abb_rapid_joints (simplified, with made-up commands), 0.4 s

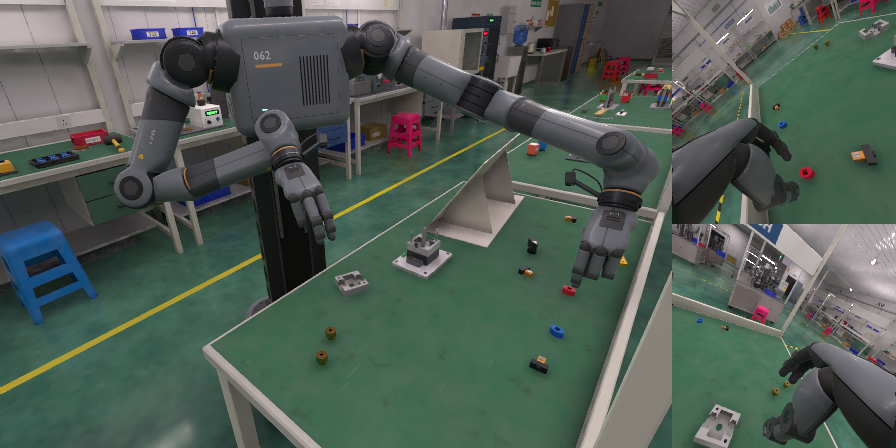R joints 3 36 -61 139 -26 -85 75, 399 -48 835, 24 14 -96, 97 -11 23, 61, tips 17 8 124, 27 85 125, 6 85 125, -13 40 67. L joints 36 55 -31 60 98 -66 -66, 619 402 732, 0 -1 -100, -52 85 0, 16, tips 17 -24 123, 26 -69 125, 6 -44 75, -13 -40 67. Torso joints 584. Base. Camera 994 -232 1163, -84 30 -46, 36 93 -5
T_ROB_R: MoveAbsJ [3.5,35.7,-60.8,138.8,-26.3,-85.4,75.3], v10, fine, tool0;
T_ROB_R: g_MoveTo 61.0;
T_ROB_R: Set_thumb [16.8,7.8,123.6];
T_ROB_R: Set_index [27.1,85.2,124.8];
T_ROB_R: Set_middle [5.6,85.2,124.7];
T_ROB_R: Set_ring [-13.1,40.3,66.5];
T_ROB_L: MoveAbsJ [36.3,54.6,-30.9,60.3,98.1,-66.0,-66.2], v10, fine, tool0;
T_ROB_L: g_MoveTo 16.4;
T_ROB_L: Set_thumb [16.7,-23.5,123.5];
T_ROB_L: Set_index [25.5,-69.2,124.9];
T_ROB_L: Set_middle [5.6,-43.6,74.9];
T_ROB_L: Set_ring [-13.1,-40.3,66.6];
Set_torso [583.7];
Set_base [0.0,0.0,0.0];

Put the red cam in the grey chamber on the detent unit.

T_ROB_R: MoveAbsJ [3.5,35.7,-60.7,138.8,-26.2,-85.3,75.3], v10, fine, tool0;
T_ROB_R: g_MoveTo 61.6;
T_ROB_R: Set_thumb [16.7,7.9,123.6];
T_ROB_R: Set_index [26.6,85.4,124.8];
T_ROB_R: Set_middle [5.6,85.4,124.8];
T_ROB_R: Set_ring [-13.3,40.2,65.8];
T_ROB_L: MoveAbsJ [33.1,53.9,-31.3,62.9,96.5,-61.6,-63.3], v80, fine, tool0;
T_ROB_L: g_MoveTo 16.1;
T_ROB_L: Set_thumb [16.6,-23.6,123.7];
T_ROB_L: Set_index [25.8,-69.0,124.9];
T_ROB_L: Set_middle [5.6,-43.6,75.0];
T_ROB_L: Set_ring [-13.0,-40.2,65.9];
Set_base [-0.1,0.0,0.0];
